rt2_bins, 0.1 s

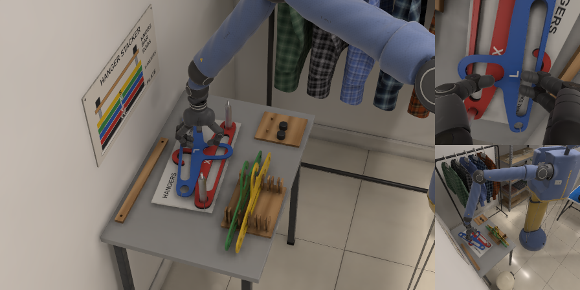R 198 -1039 839, 2 0 -100, 74 -68 1, 46, tips 0 -36 162, 15 33 160, -15 33 160. Base. Camera 1211 303 2504, -45 -55 -71, -75 66 -3

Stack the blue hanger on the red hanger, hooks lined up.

0 128 128 127 128 128 128 173 128 128 128 128 128 128 128 128 128 128 128 128
